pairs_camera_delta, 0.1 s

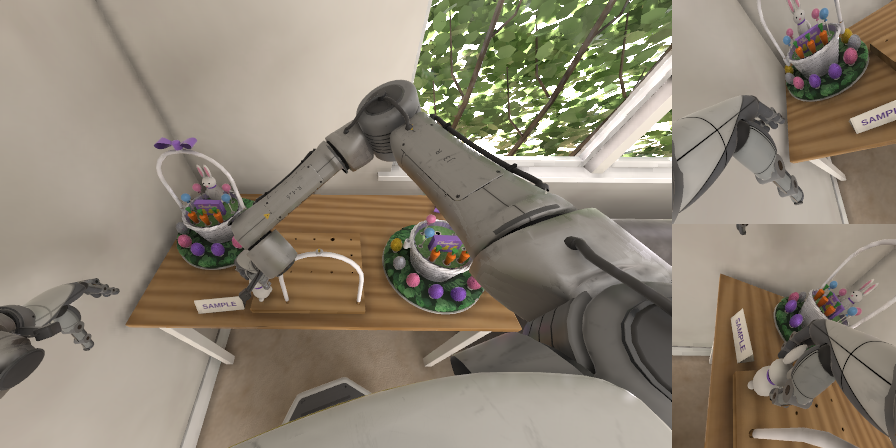R -224 159 646, 0 66 75, -81 -44 38, 49, tips 13 18 134, 26 83 135, 7 83 136, -10 44 71. L -542 212 524, 0 66 76, 30 72 -63, 104, tips 9 10 133, 25 -112 135, 6 -113 135, -11 -113 131. Base. Head -17 49. Camera 720, 0 -66 -75

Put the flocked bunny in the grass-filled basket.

R: position x=+0 y=+0 z=+0 grip=-17 thumb thumb_x=+2 thumb_y=+10 thumb_z=+0 index index_x=+0 index_y=-7 index_z=+0 middle middle_x=+0 middle_y=-8 middle_z=+0 ring ring_x=+0 ring_y=+0 ring_z=+0 | L: position x=+0 y=+0 z=+0 | base forward=+0 left=+0 turn_left=+0.0 | head pan=+0.2 tilt=+0.0
